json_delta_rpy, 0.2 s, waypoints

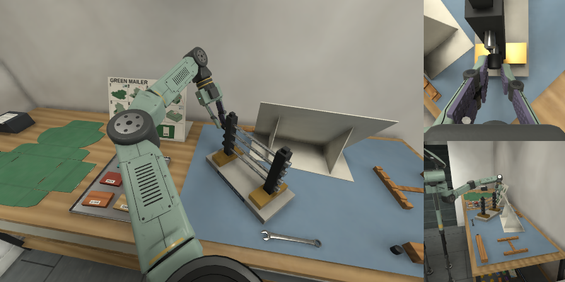R 777 -16 191, -35 -41 -85, -60 79 -13, 19. Base. Camera 240 3 560, 75 3 -66, 3 -100 0

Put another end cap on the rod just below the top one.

{"arm": {"position": {"x": -1.9, "y": -2.1, "z": 1.0}, "grip": 0.00}, "base": {"forward": -0.2, "left": 0.1, "turn_left": 0.0}}
